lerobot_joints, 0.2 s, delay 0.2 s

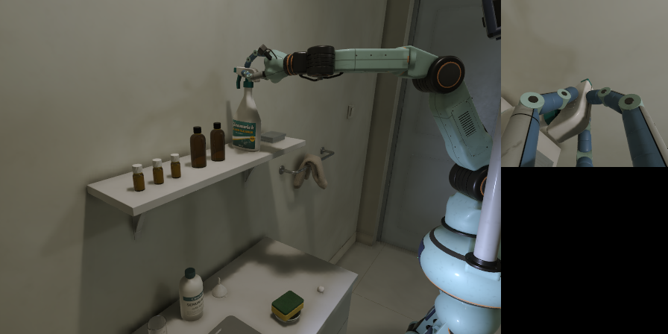R joints -44 23 65 95 -44 -35, 645 367 774, 99 1 -11, 6 -87 49, 17, tips 0 -18 145, 9 5 142, -17 10 145. Torso joints 320. Camera -11 1194 809, 58 -75 -33, -79 -62 1
{"j1.pos": -44.2, "j2.pos": 22.8, "j3.pos": 65.0, "j4.pos": 95.5, "j5.pos": -43.8, "j6.pos": -35.3, "grip.pos": 12, "thumb_x.pos": 0.0, "thumb_y.pos": -18.3, "thumb_z.pos": 145.2, "index_x.pos": 9.4, "index_y.pos": 5.5, "index_z.pos": 142.1, "middle_x.pos": -17.4, "middle_y.pos": 10.1, "middle_z.pos": 145.0, "t1.pos": 319.9}

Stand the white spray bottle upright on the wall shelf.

{"j1.pos": -44.2, "j2.pos": 22.9, "j3.pos": 64.1, "j4.pos": 96.9, "j5.pos": -44.0, "j6.pos": -37.0, "grip.pos": 1, "thumb_x.pos": -2.0, "thumb_y.pos": 4.5, "thumb_z.pos": 132.3, "index_x.pos": 3.7, "index_y.pos": 1.8, "index_z.pos": 139.5, "middle_x.pos": 8.6, "middle_y.pos": -11.9, "middle_z.pos": 123.0, "t1.pos": 319.8}
